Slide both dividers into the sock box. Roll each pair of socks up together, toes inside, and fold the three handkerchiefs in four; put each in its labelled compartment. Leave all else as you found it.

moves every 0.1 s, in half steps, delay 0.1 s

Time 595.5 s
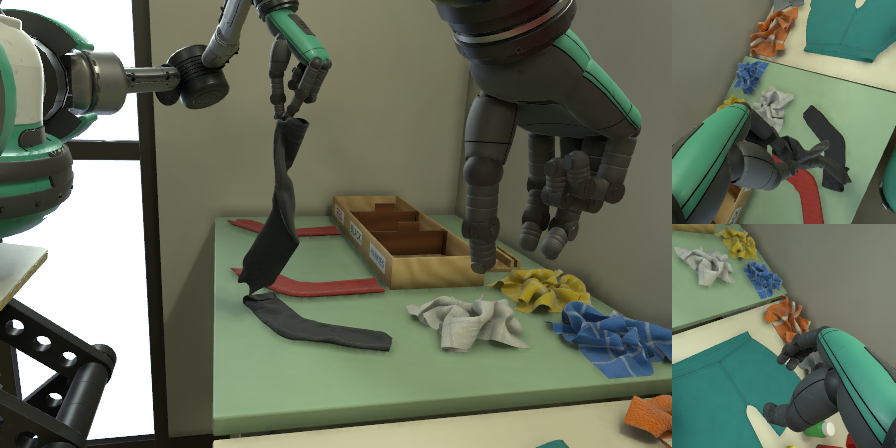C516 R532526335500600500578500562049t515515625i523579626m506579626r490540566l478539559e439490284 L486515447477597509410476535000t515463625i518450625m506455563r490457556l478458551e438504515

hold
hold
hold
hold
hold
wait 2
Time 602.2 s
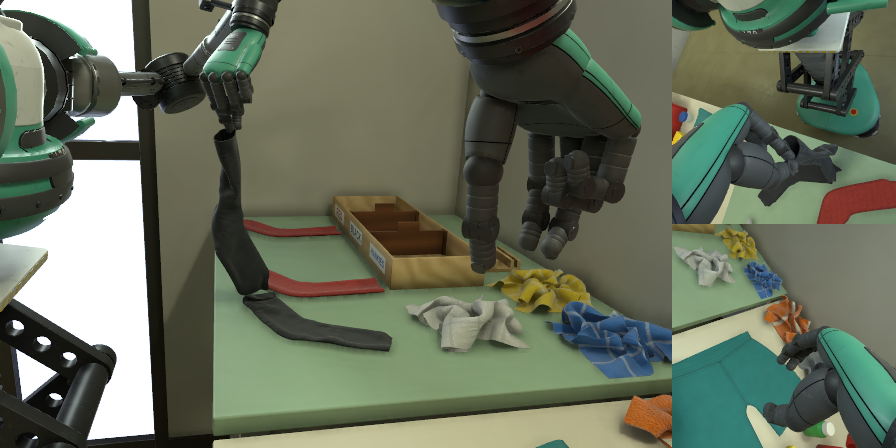C516 R532526335500600500578499562049t515515625i523579626m506579626r490540566l478539559e439490284 L463521462512597521548476584000t516463625i518449625m506455563r490457556l478458551e425508524

hold
hold
hold
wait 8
L506510495500494500500
L510520490497490500500
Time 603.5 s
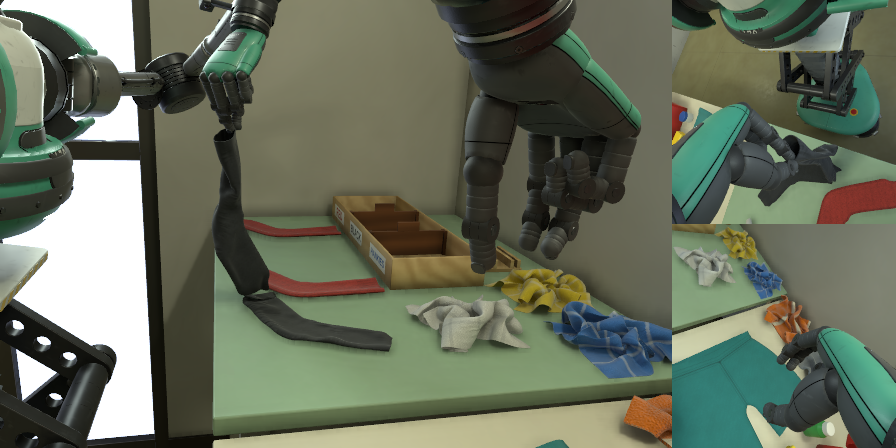C516 R532526335500600500578500562049t515515625i523579626m506579626r490540566l478539559e439490284 L463521462512597521548476584000t516463625i518449625m506455563r490457556l478458551e425508524

L512528487496486502500
L512526487496486502500
L512526487497486500500
L513526485497486500500
L516526485497484500500
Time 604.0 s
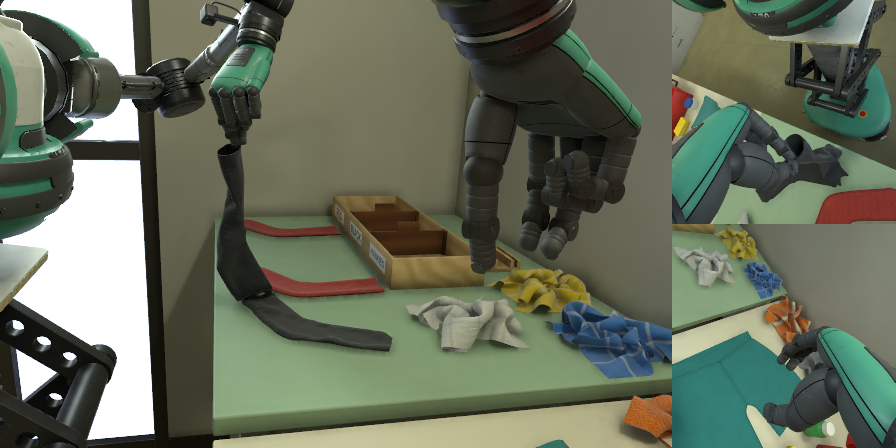C516 R532526335500600500578500562049t515515625i523579626m506579626r490540566l478539559e439490284 L466527459508598520539478589000t516463625i518449625m506455563r490457556l478458551e425510524

L517524483496482499500
L520524483496480499500
L519524481494480501500
L519524481494480501500
L520524483496480499500
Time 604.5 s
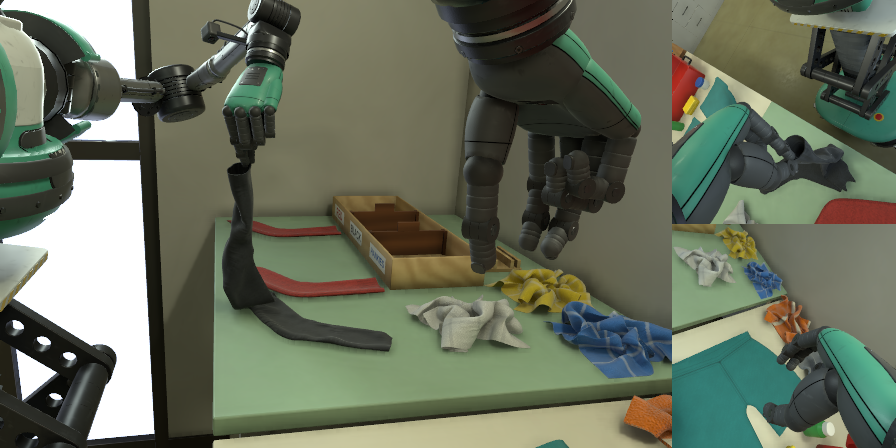C516 R532526335500600500578500562049t515515625i523579626m506579626r490540566l478539559e439490284 L471533455504598518525481595000t516463625i518449625m506455563r490457556l478458551e425513523

L520524483496480499500
L520522483496480499500
L519524481496480499500
L519524481497480500500
L521524481497478500500e500502500
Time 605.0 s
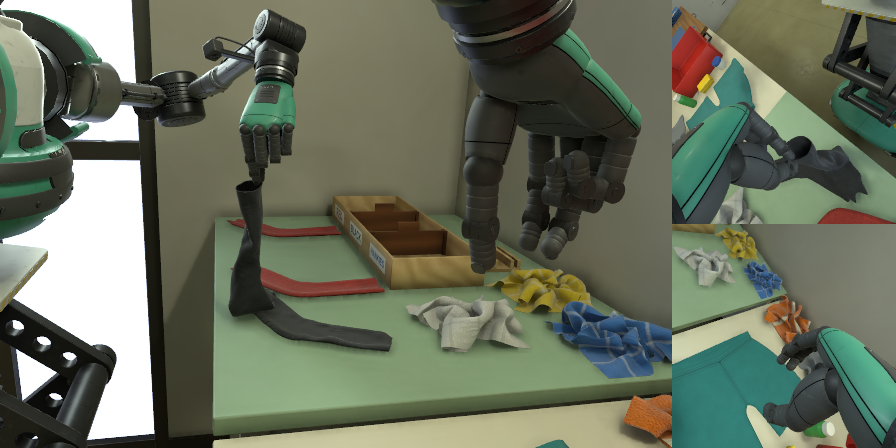C516 R532526335500600500578500562049t515515625i523579626m506579626r490540566l478539559e439490284 L476539451501599515508485599000t516462625i518449625m506455563r490457556l478458551e426516523

L523522482496476499500
L523522482496474499500
L523524482496474499500
L524524481497474498500
L524524481497474498500
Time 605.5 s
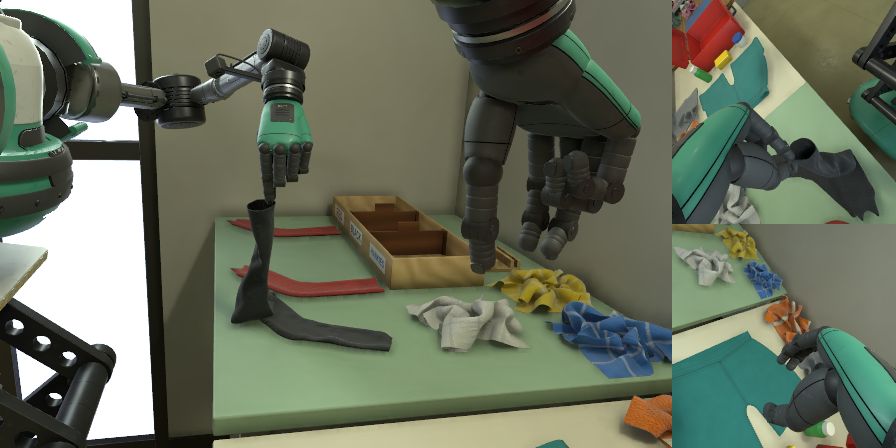C516 R532526335500600500578500562049t515515625i523579626m506579626r490540566l478539559e439490284 L481545446498599512487488598000t515462625i518449625m506455563r490457556l478458551e427517522

L524522481497474498500
L523522482497474498500
L523522482497474498500
L522522484497476498500
L516514489498484499500
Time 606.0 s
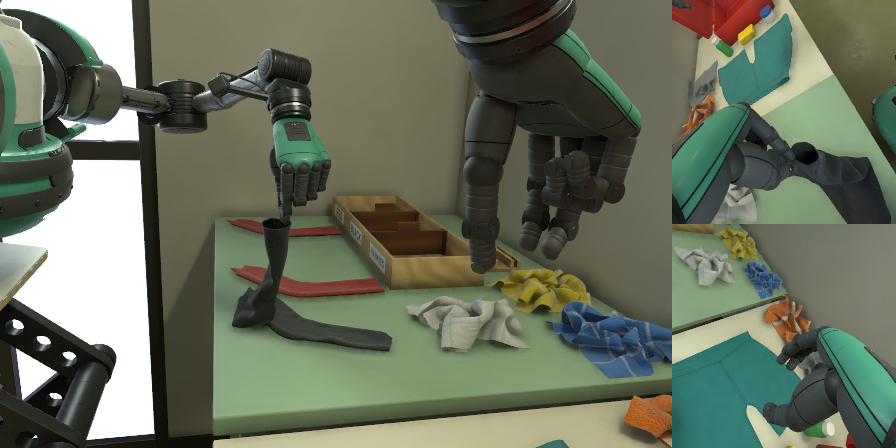C516 R532526335500600500578500562049t515515625i523579626m506579626r490540566l478539559e439490284 L487551441496600509465490593000t515462625i518449625m506455563r490457556l478458551e429520520

hold
hold
hold
hold
hold
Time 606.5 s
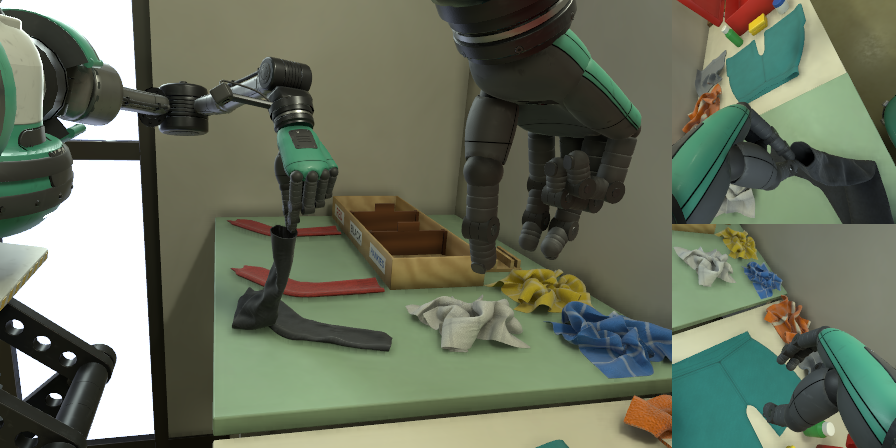C516 R532526335500600500578499562049t515515625i523579626m506579626r490540566l478539559e439490284 L489553440496600508459491591000t515462625i518449625m506455563r490457556l478458551e430520520

hold
hold
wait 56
L502482507500496500500
L505464514500492500500
L507454518500488500500
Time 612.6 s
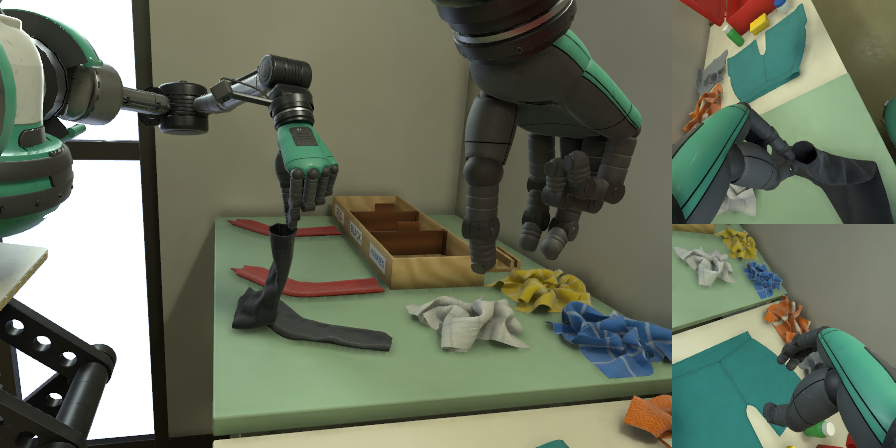C516 R532526335500600500578500562049t515515625i523579626m506579626r490540566l478539559e439490284 L490551441496600508457491590000t515462625i518449625m506455563r490457556l478458551e429520520

L504454518500488500500
L505454516500488500500
L507458518500488500500
L516474512500488500500
L522492507500486500500
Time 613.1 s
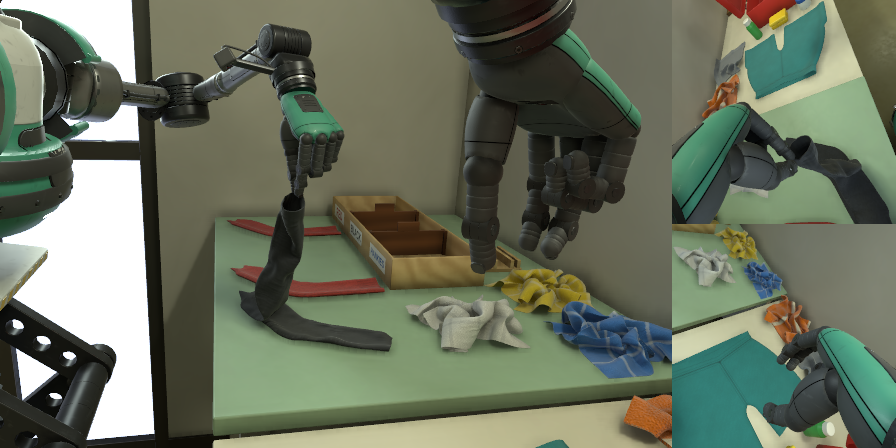C516 R532526335500600500578500562049t515515625i523579626m506579626r490540566l478539559e439490284 L491540445496600507448491585000t515462625i518449625m506455563r490457556l478458551e429516521

L526502505500486500500
L526504505500484500500e508494496
L528504503500486500500e512492494
L526506502500486500500
L522514494500486500500
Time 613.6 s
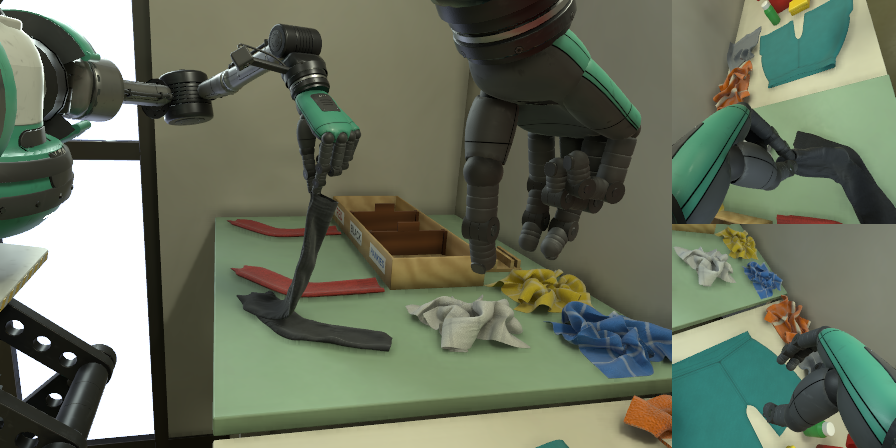C516 R532526335500600500578500562049t515515625i523579626m506579626r490540566l478539559e439490284 L498541446494600507438491578000t515462625i518449625m506455563r490457556l478458551e431515520

L517520487501486498500
L513526482501486498500
L511528481500486500500
L513528480498486499500
L514528481498486499500
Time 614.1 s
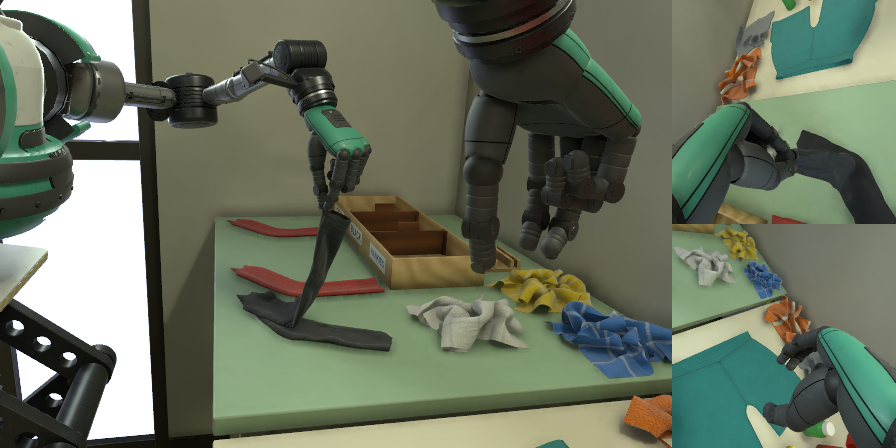C516 R532526335500600500578499562049t515515625i523579626m506579626r490540566l478539559e439490284 L502547442493600506429491570000t515462625i518449625m506455563r490457556l478458551e434516518

L511530481500486500500
L512526484500486500500
L507516488
hold
hold
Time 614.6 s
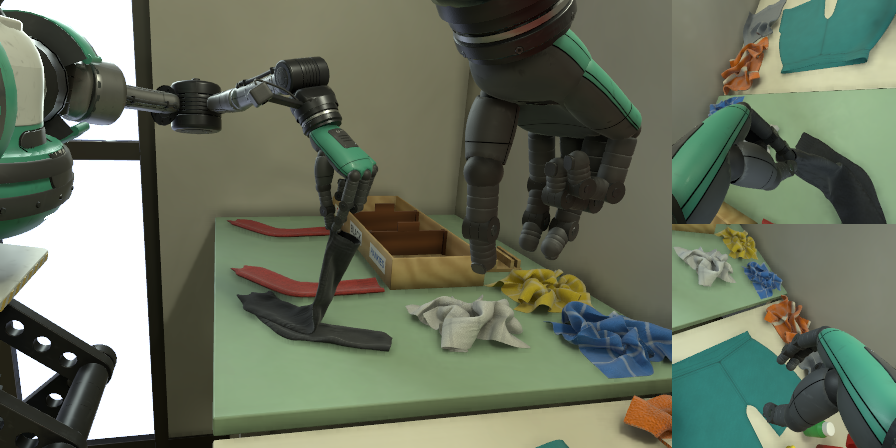C516 R532526335500600500578500562049t515515625i523579626m506579626r490540566l478539559e439490284 L505553438493600505422491562000t515462625i518449625m506455563r490457556l478458551e437519515

hold
hold
L500500500
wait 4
L501502498500498500500
L508512493503492502500
L517524487504486505500
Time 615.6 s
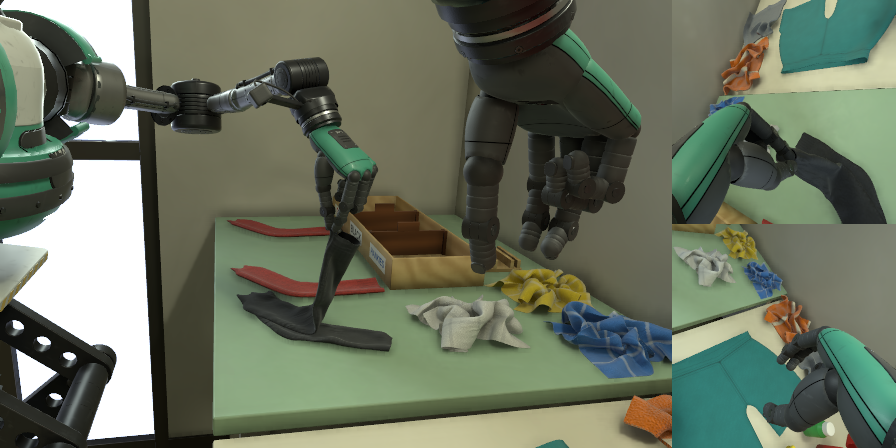C516 R532526335500600500578500562049t515515625i523579626m506579626r490540566l478539559e439490284 L505553438493600505422491562000t515462625i518449625m506455563r490457556l478458551e437519515

L521532481505482506500
L524534481505482506500
L521532481505482506500
L522532484505482506500
L522532487504484508500
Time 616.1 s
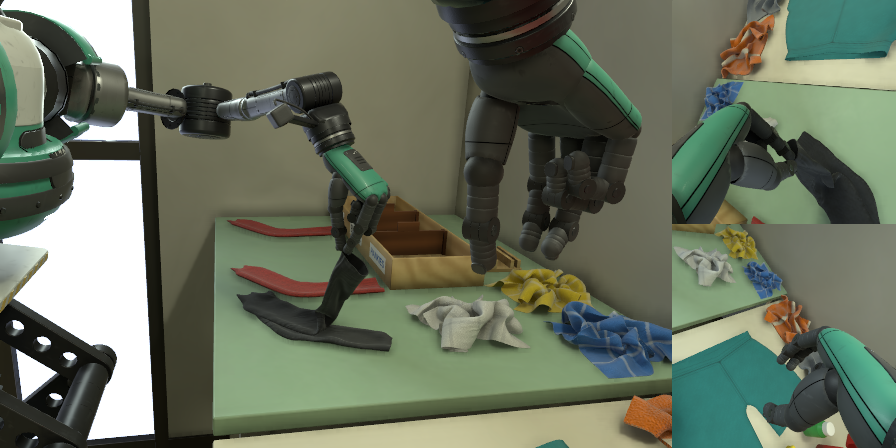C516 R532526335500600500578500562049t515515625i523579626m506579626r490540566l478539559e439490284 L510560435487599508415485550000t515462625i518449625m506455563r490457556l478458551e443521509

L526530489506488509500
L526530492506490509500
L526530492506490509500
L528530493504490511500e525496466
L528530493506490512500e525498463
